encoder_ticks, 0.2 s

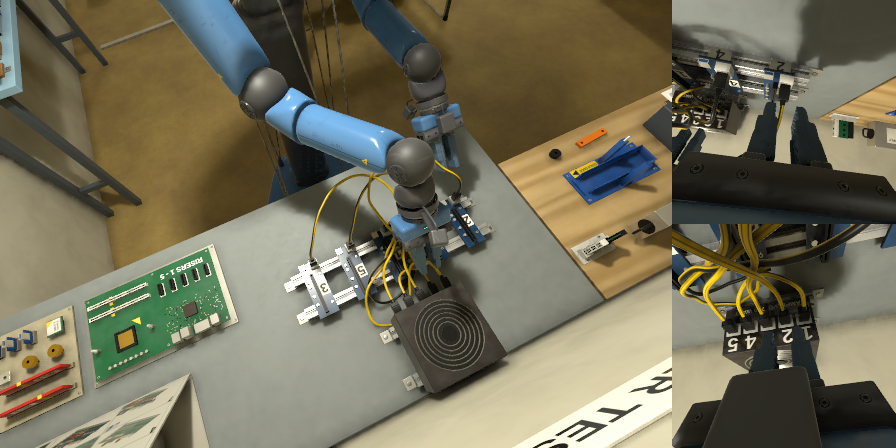R joints -29 26 76 -15 -74 -151, 639 36 134, 53 1 -85, -1 100 0, 20. L joints -3 -23 121 -3 -51 5, 451 205 110, 73 0 -69, -1 100 0, 20. Torso joints 791. Base. Camera 762 -170 777, -39 11 -91, 41 91 -7
1712,2340,2918,1875,1204,332,20,2013,1782,3425,2013,1467,2099,20,791,0,0,2048

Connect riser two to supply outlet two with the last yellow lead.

1710,2338,2931,1875,1191,331,20,2013,1776,3438,2013,1461,2099,20,791,0,0,2048
